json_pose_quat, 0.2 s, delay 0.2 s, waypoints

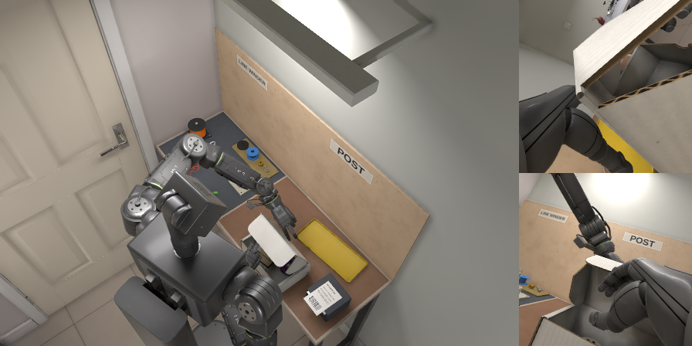R 322 12 139, 76 31 -57, 64 -18 75, 30, tips 13 19 105, 20 60 105, 5 62 106, -8 33 55, -18 33 50. L 468 -48 141, 22 -27 -94, 45 88 -15, 77, tips 13 8 104, 30 -77 107, 5 -87 105, -8 -33 56, -18 -33 50. Base. Camera -267 -473 1644, 47 35 -81, 59 -81 -1
{"right": {"position": [0.322, 0.012, 0.139], "rotation": [0.171, 0.637, 0.617, 0.428], "gripper": 0.030, "thumb": [0.013, 0.019, 0.105], "index": [0.020, 0.060, 0.105], "middle": [0.005, 0.062, 0.106], "ring": [-0.008, 0.033, 0.055], "little": [-0.018, 0.033, 0.050]}, "left": {"position": [0.468, -0.048, 0.141], "rotation": [0.141, 0.218, 0.960, -0.108], "gripper": 0.077, "thumb": [0.013, 0.008, 0.104], "index": [0.030, -0.077, 0.107], "middle": [0.005, -0.087, 0.105], "ring": [-0.008, -0.033, 0.056], "little": [-0.018, -0.033, 0.050]}, "base": [0.000, 0.000, 0.000]}

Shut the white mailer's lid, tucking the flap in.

{"right": {"position": [0.323, 0.012, 0.139], "rotation": [0.169, 0.637, 0.618, 0.428], "thumb": [0.013, 0.018, 0.104], "middle": [0.005, 0.061, 0.106], "ring": [-0.008, 0.033, 0.054]}, "left": {"position": [0.428, -0.044, 0.141], "rotation": [0.106, 0.168, 0.977, -0.079], "gripper": 0.081, "index": [0.030, -0.097, 0.099]}}
